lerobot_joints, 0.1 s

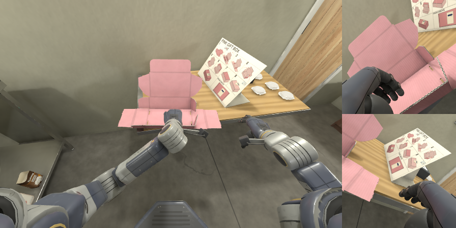R joints 105 59 -101 130 30 -57 39, 420 -319 883, 28 0 -96, 95 -14 28, 96, tips 15 -12 123, 21 104 125, 4 106 126, -12 107 121, -28 101 104. L joints -2 29 -53 107 -20 -90 49, 476 -27 875, 31 -1 -95, -95 5 -31, 32, tips 15 -23 124, 21 -71 125, 4 -70 125, -12 -71 122, -28 -73 109. Torso joints 507. Base. Head 0 49. Camera 109 -1 1365, 66 0 -75, 0 -100 0
{"right_j1.pos": 105.0, "right_j2.pos": 58.9, "right_j3.pos": -100.6, "right_j4.pos": 130.3, "right_j5.pos": 30.0, "right_j6.pos": -57.0, "right_j7.pos": 39.4, "right_grip.pos": 100, "right_thumb_x.pos": 15.0, "right_thumb_y.pos": -11.7, "right_thumb_z.pos": 123.1, "right_index_x.pos": 20.8, "right_index_y.pos": 104.1, "right_index_z.pos": 124.8, "right_middle_x.pos": 4.0, "right_middle_y.pos": 106.4, "right_middle_z.pos": 125.6, "right_ring_x.pos": -12.5, "right_ring_y.pos": 106.7, "right_ring_z.pos": 121.3, "right_little_x.pos": -27.7, "right_little_y.pos": 101.5, "right_little_z.pos": 103.8, "left_j1.pos": -1.8, "left_j2.pos": 29.0, "left_j3.pos": -52.9, "left_j4.pos": 107.4, "left_j5.pos": -20.4, "left_j6.pos": -90.4, "left_j7.pos": 48.8, "left_grip.pos": 34, "left_thumb_x.pos": 15.0, "left_thumb_y.pos": -23.1, "left_thumb_z.pos": 124.3, "left_index_x.pos": 21.2, "left_index_y.pos": -70.8, "left_index_z.pos": 125.1, "left_middle_x.pos": 4.3, "left_middle_y.pos": -70.4, "left_middle_z.pos": 125.4, "left_ring_x.pos": -12.2, "left_ring_y.pos": -71.0, "left_ring_z.pos": 121.7, "left_little_x.pos": -27.5, "left_little_y.pos": -73.3, "left_little_z.pos": 109.3, "t1.pos": 506.7, "forward.pos": 0.0, "left.pos": 0.0, "turn_left.pos": 0.0, "pan.pos": 0.0, "tilt.pos": 48.8}

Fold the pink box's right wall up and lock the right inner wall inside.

{"right_j1.pos": 105.9, "right_j2.pos": 66.9, "right_j3.pos": -108.6, "right_j4.pos": 130.0, "right_j5.pos": 24.2, "right_j6.pos": -46.5, "right_j7.pos": 49.8, "right_grip.pos": 100, "right_thumb_x.pos": 15.0, "right_thumb_y.pos": -11.8, "right_thumb_z.pos": 123.6, "right_index_x.pos": 20.8, "right_index_y.pos": 105.4, "right_index_z.pos": 124.5, "right_middle_x.pos": 4.1, "right_middle_y.pos": 106.1, "right_middle_z.pos": 125.6, "right_ring_x.pos": -12.4, "right_ring_y.pos": 106.8, "right_ring_z.pos": 121.3, "right_little_x.pos": -28.3, "right_little_y.pos": 104.4, "right_little_z.pos": 102.0, "left_j1.pos": 0.6, "left_j2.pos": 29.5, "left_j3.pos": -52.0, "left_j4.pos": 109.2, "left_j5.pos": -16.5, "left_j6.pos": -90.1, "left_j7.pos": 44.1, "left_grip.pos": 28, "left_thumb_x.pos": 15.0, "left_thumb_y.pos": -25.7, "left_thumb_z.pos": 124.4, "left_index_x.pos": 21.2, "left_index_y.pos": -69.3, "left_index_z.pos": 125.0, "left_middle_x.pos": 4.3, "left_middle_y.pos": -67.9, "left_middle_z.pos": 125.4, "left_ring_x.pos": -12.1, "left_ring_y.pos": -66.9, "left_ring_z.pos": 121.7, "left_little_x.pos": -27.5, "left_little_y.pos": -70.4, "left_little_z.pos": 109.3, "t1.pos": 505.6, "forward.pos": -0.2, "left.pos": -0.2, "turn_left.pos": 0.0, "pan.pos": 0.0, "tilt.pos": 48.8}
